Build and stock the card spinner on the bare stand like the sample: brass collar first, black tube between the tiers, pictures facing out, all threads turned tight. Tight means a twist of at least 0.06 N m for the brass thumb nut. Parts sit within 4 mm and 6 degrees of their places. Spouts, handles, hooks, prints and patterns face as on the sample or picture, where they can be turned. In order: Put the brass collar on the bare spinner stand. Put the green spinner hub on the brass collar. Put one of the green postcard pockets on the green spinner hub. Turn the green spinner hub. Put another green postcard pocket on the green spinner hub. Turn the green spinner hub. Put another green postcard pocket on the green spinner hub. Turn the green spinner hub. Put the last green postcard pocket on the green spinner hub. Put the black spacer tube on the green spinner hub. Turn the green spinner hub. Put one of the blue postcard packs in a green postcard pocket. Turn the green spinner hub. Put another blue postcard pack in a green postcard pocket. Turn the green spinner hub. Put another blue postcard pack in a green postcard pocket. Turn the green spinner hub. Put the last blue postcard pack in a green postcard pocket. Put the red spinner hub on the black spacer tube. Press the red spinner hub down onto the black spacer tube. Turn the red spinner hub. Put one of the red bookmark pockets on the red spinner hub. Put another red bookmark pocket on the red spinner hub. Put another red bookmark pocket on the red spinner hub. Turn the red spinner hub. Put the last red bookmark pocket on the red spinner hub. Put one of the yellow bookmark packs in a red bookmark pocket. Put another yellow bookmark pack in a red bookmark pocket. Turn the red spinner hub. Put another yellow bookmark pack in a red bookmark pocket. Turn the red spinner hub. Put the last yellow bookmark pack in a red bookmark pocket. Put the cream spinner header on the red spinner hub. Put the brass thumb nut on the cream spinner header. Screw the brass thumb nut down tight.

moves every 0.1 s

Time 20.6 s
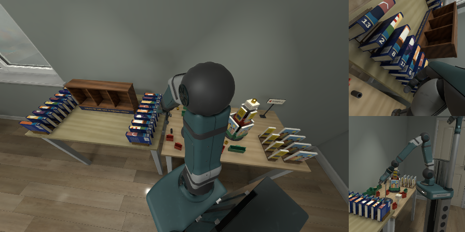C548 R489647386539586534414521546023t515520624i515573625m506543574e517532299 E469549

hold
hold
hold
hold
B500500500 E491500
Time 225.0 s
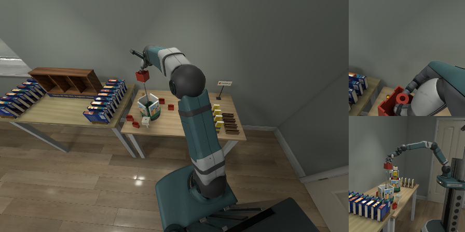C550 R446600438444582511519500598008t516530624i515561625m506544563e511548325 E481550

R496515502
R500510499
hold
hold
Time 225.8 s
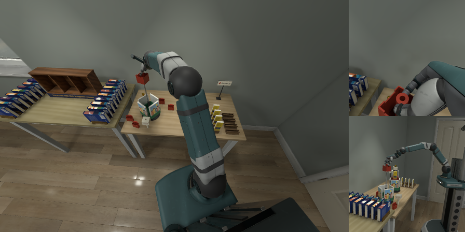C550 R445606440443581513520499598008t516530624i515561625m506544563e510550327 E481550

R500505501
R501507500
R501507500
R500507500
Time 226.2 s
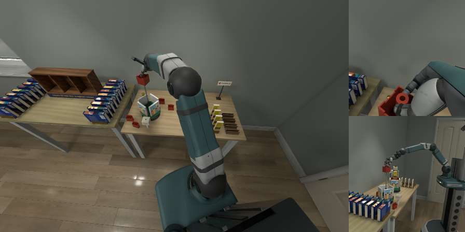C550 R445609441443581513520498598008t516530624i515561625m506544563e510551327 E481550

R500504499
hold
hold
R500512500
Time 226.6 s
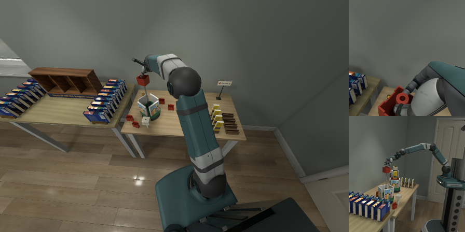C550 R445610440443581513520498598008t516530624i515561625m506544563e509551327 E481550

R500526500
R500540500
R500547500
R501552500
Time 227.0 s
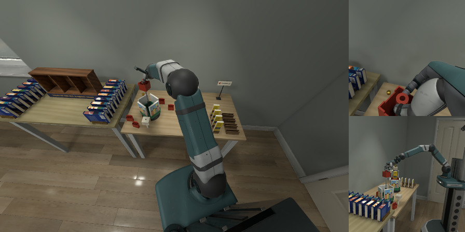C550 R445625441443581513520499598008t516530624i515561625m506544563e508554331 E481550

R501553500
R501552500
R501548500
R501540499
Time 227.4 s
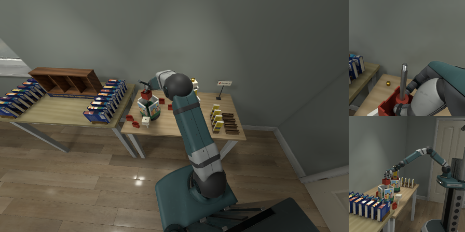C550 R445647441443581513520498598008t516529624i515561625m506544563e505562337 E481550

R501529500
R500519500
R500512500
R501506500
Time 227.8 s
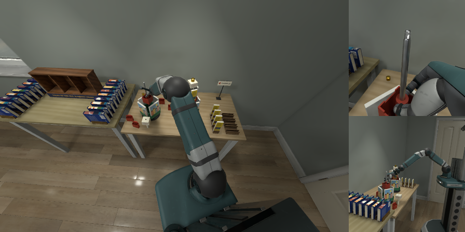C550 R445657440443581513520499598008t516529624i515561625m506544563e503566340 E481550

R501501500
hold
Rt500517494m500501500
Rt499513496i502487496
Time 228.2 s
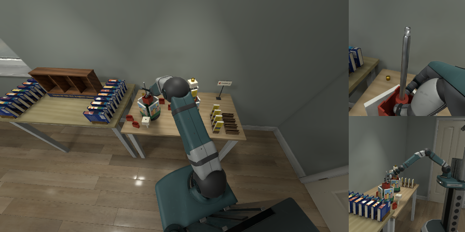C550 R445657441443581513520498598009t516529624i515561625m506545562e503566340 E481550

Rt500505499i501496499m500500501
Rt500499500i500501500m500499500
Rt500497500i500503500
Rt500495500i500505500
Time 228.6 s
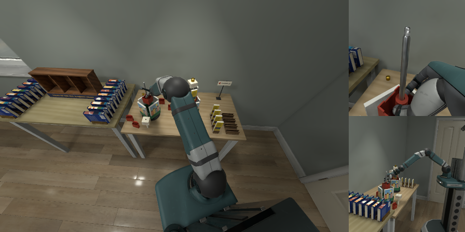C550 R445657441443581513520498598012t516527624i515564625m506544563e503566340 E481550

R500499500t500483500i500518500m500501504
R501497499t500474500i500527500m500500507
R507489498500501500500t499480500m500501507
R512479497m500500506
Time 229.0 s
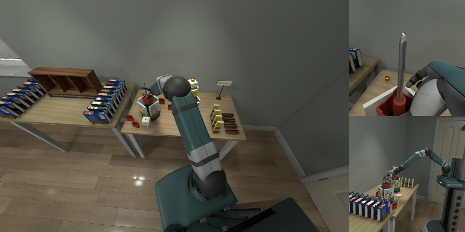C550 R447654440443581513521498598049t515503624i515590625m506545570e504565339 E481550

R511463499501499497500m500499505
R503451501502494493500
R486448502504487488500
R471454500505481484500
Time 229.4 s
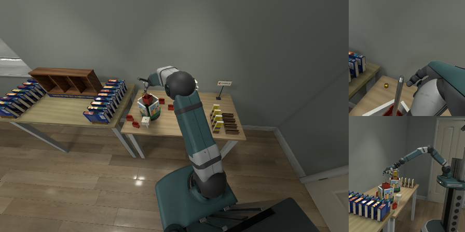C550 R445635440452587511508492599051t515501624i515592625m506543574e507557334 E481550

R463471495506478482500
R461489488506477482500
R461507483507477483500
R460523478508476483500m500500501
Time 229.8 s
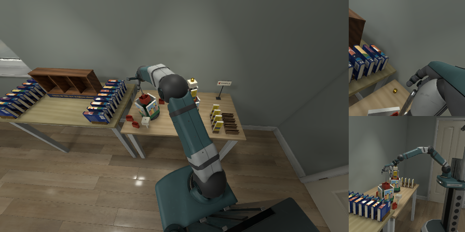C550 R431631435473596508472484595051t515501624i515592625m507544571e501560333 E481550

R461541474508476483500
R464559472506476483500m499501504
R468564472507477484500m499500504
R475564468507478485500
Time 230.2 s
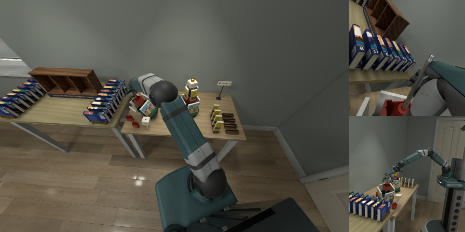C550 R418650424492599513439485578051t515501624i515592625m506544573e493565333 E481550

R482568468507479486500m500499504
R487568468508479486500
R493570466508479485500
R500587464505480484500m501500507
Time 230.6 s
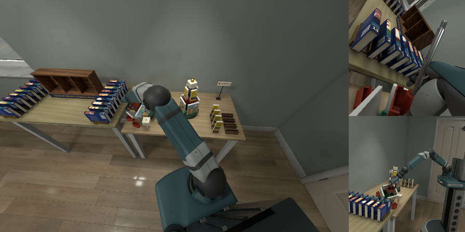C549 R413661417500597525421485559052t515501624i515592625m506543566e486569334 E481550

R497505509500500500500t500501500m501500510 B500500499
R496505505499500500500
Rm500501511
Rt500503500m499502511
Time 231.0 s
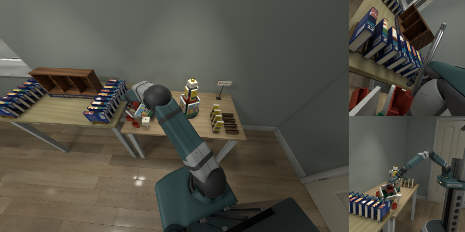C550 R412660416500597525421484559051t515501624i515592625m507543571e487568332 E481550

Rt500503500
R500510500t500501500m499502511
R500509499
R500509499
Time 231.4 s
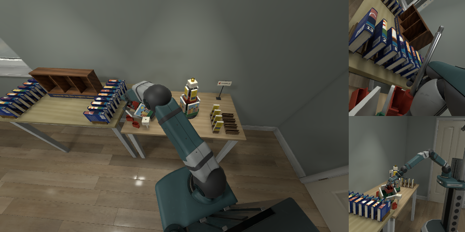C550 R412659416500597525421484559050t515503624i515592625m506543576e487568332 E481550

R500509499
R500509499m499502507
R500508499m499502506
R500507499
R501506500i499499500m500501505
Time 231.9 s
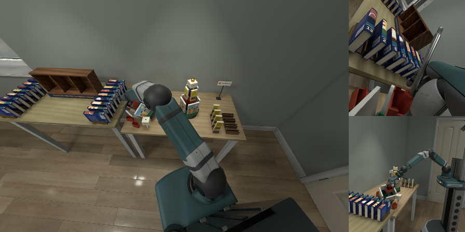C550 R412659416500597525421484559050t515503624i515592625m506543577e487568331 E481550

hold
R501505499m500501504
hold
Rm500500503
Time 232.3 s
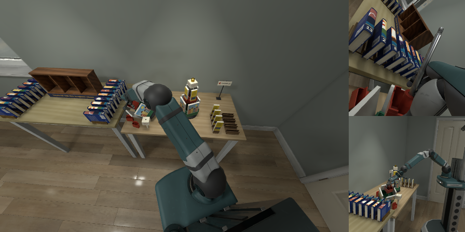C550 R413659416500597525421485559049t515503624i514591625m506543578e488567331 E481550

R501505500500501501500m500500502
R502505502500502502500m500500501
R504504503500503503500i501500500
R506504504500505505500m500501501
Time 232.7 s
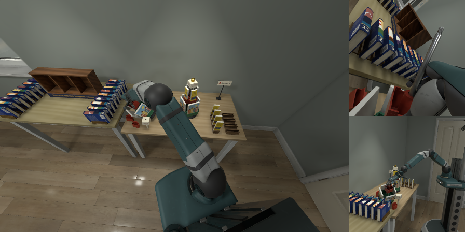C550 R414658417497597525423482562049t515503624i515591625m506542577e488567331 E481550

R508503505500506506500m500501500
R509502506500506506500m500501500
R508502506500506505500i500501501m500501499
R508501506499505505500m500501499
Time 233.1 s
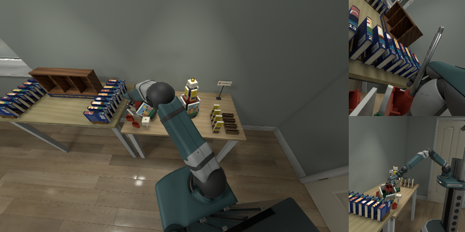C550 R417658419491596526430475568050t515503624i515592626m506544575e490566331 E481550

R508500506499505505500
R508500505500505505500m500500499
R506500504500504505500
R505499503500504504500i500499499
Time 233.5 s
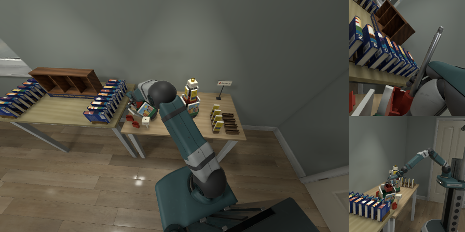C550 R419657421486596526437471572050t515502624i515592626m506544575e491565332 E481550

R504500503
R503500502500501501500
hold
Ri500501500
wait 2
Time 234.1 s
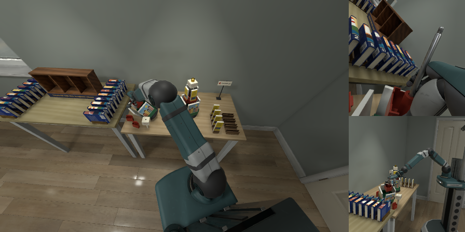C550 R420657422485595526438471573050t515502624i515592625m506544574e492565332 E481550

R502499501500501501500
R503496503500502502500
R506495505500504504500
R509497506500505505500m499500500
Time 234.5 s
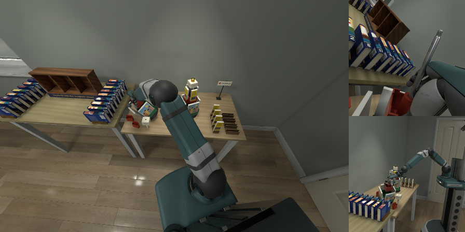C550 R421656423483595526442469575050t515502624i515592625m506544574e493564332 E481550

R511498508499506506500
R512498509499507507500
R513498510498508508500
R514499510498508508500
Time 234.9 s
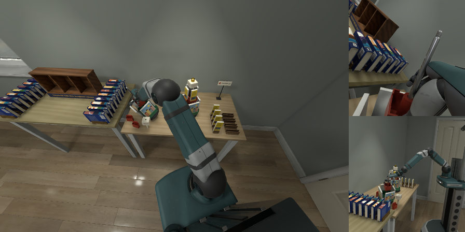C550 R425655426476594526452466581050t515502624i515592625m505544574e495564333 E481550

R514499510498507507500
R514500510498507507500
R513500509498507507500m501500499
R514500510498507507500
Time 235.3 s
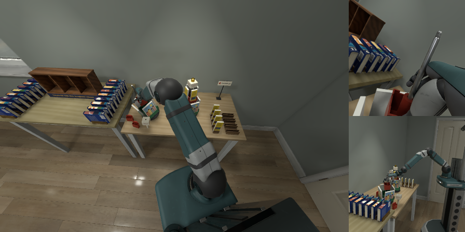C550 R430655430469592525465465587050t515502624i515592625m506544575e497564335 E481550

R514500510498507507500
R512501509498507506500
R512501508498506506500m500499499
R512501508498506505500
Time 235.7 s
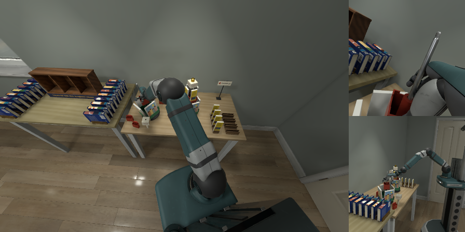C550 R434656434463590525476465591050t515502624i515592625m506544574e499565336 E481550

R511502508497506505500
R510502507498505504500
R509501506498504504500i500499500
R508501505499504503500
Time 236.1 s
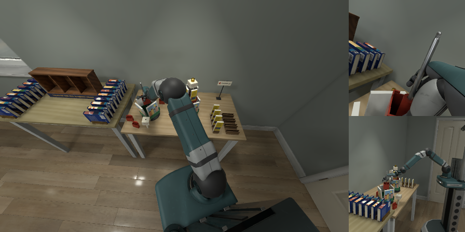C550 R438657437459588524485468594050t515502624i515592625m506544574e500566338 E481550

R507501505499503503500
R506500505499503503500
R505500505499503502500i500501500
R505500504499502502500
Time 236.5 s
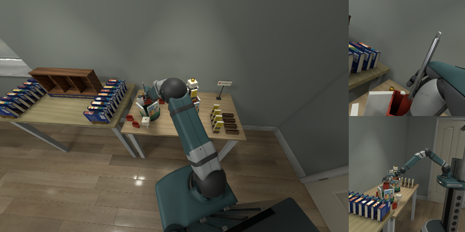C550 R440658439457587524491470595050t515502624i515591625m506543574e501567339 E481550

R504500504499502501500
R504500504499502501500
R505500504m499501501
R505501504
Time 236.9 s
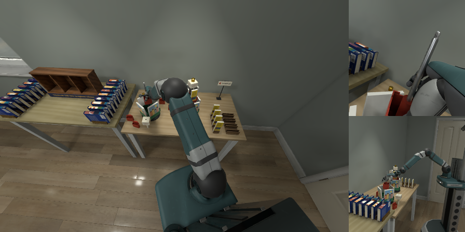C550 R442658440456587524493471595052t516500624i515592625m506543574e502567340 E481550

R505501504500501501500t499502501m500501501
R504500503t498504501
R504501503500501500500
R504501503t497507501
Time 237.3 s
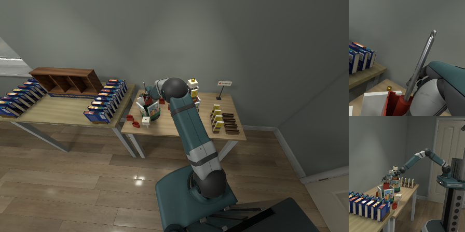C550 R443657441456586524495471595056t516497624i515592625m506544575e502567340 E481550

R503501503t497508501
Rt497510500
Rt497511500
Rt497512500
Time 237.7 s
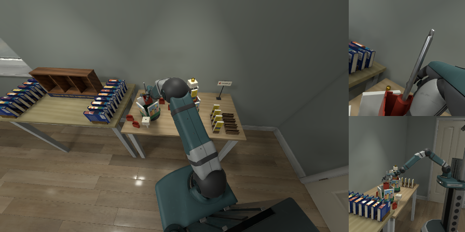C550 R444657441456587524495471596056t516497624i515592625m506544575e502567340 E481550

Rt497513501
R500500501500500500500t496513501
Rt496514501
Rt497514501
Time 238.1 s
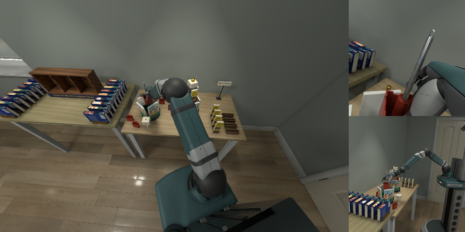C550 R443657441456587523494471596054t515499624i515592625m506544575e502567340 E481550

R501501502t498515500
hold
Rt497507502i500508500
Rt497505502
Rt497505502i500505500
Rt498505501
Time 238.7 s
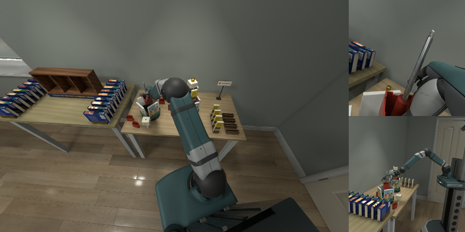C550 R443657441456587523494471596060t514497625i515600625m506544575e502567340 E481550

R501498502
R502491502500501501500t498505501
R505482501t498505501
R509476497t500504501
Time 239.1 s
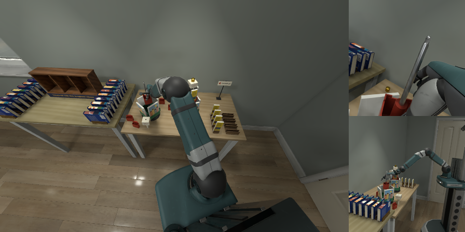C550 R444653441456587524495471596057t512499625i515600625m506544575e504565339 E481550

R511478494500501500500t502498500
R509483495t502494499
R506490497500501500500t502495499
R503496498
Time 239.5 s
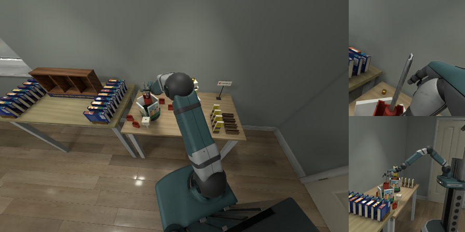C550 R448646440456587524496471596061t514496625i515600625m506544575e506559335 E481550

Rt501498499
hold
hold
R501489501500499499500t500510500i500489500
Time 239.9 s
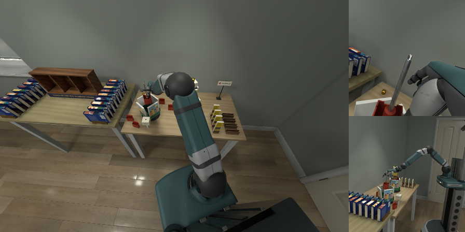C550 R448646439456586525497471596062t515494624i515600625m506544575e506559335 E481550

R501476501500498497500t500513500i500488500
R499460501501497495500t500512500i500490499
R496450500501494492500t500502500i500499500
R486449499502490487500t500509500i500492500m500500498
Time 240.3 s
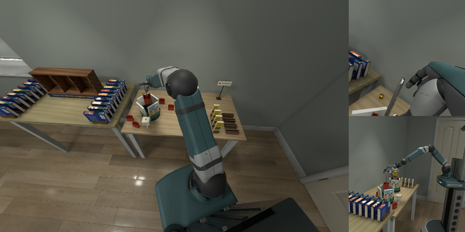C550 R448631440461589524490471595044t515507624i515587625m506544575e508554330 E481550

R475458498503485483500t500504500i500495500m500500499
R462487501503483482500t500511500i500489500m500500498
R455516505503482483500t500498500i500502500m500500501
R456539507503484486500
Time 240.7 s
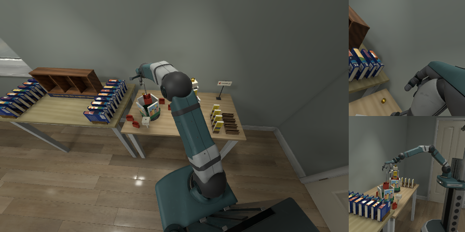C550 R434624440479596521461473588032t515514625i515579626m506544573e502558332 E481550

R462548507503486488500
R469553507503488489500
R474557508503489490500
R481558508504490491500
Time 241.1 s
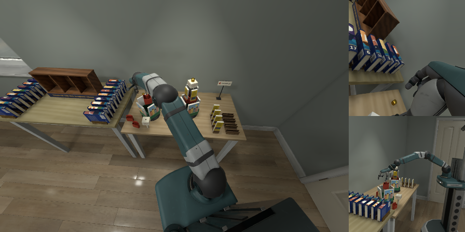C550 R421646443492597522441478578039t515510624i515584625m506544574e492577341 E481550

R488556508503491491500
R495549507503493492500
R501541506502495494500
R506528500
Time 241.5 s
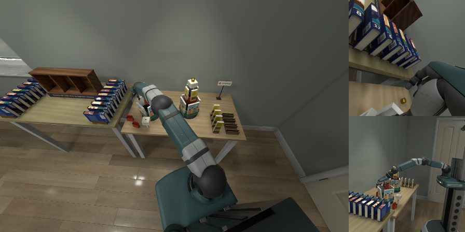C550 R419667446501597525431483570039t515510624i515584625m506544574e488594346 E481550

R510519493501499499500
R511513490
R510511490
R507506494
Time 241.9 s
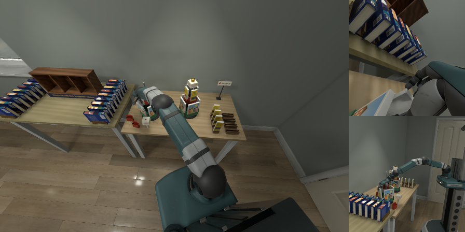C550 R423674443502597526430483569039t515510624i515584625m506544574e489590345 E481550

R505502496
R504499497
R504499497
R504499497499501500500
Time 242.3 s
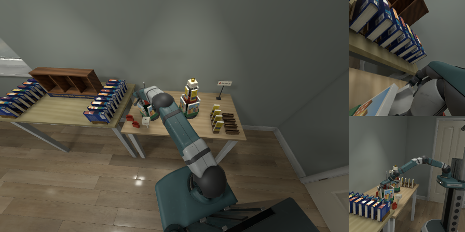C550 R425674442502597526430483569039t515510624i515584625m506544574e490588345 E481550

R504499497
R504499497500500500500
R504499497
R504499497
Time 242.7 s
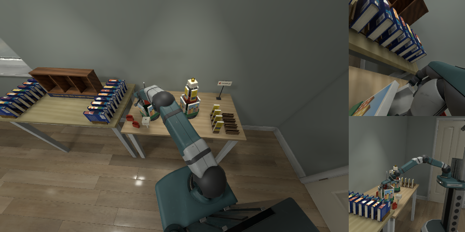C550 R426674440502597526430483570039t515510624i515584625m506544574e490586344 E481550

R503499498
R498501501
R493501506
R490501509
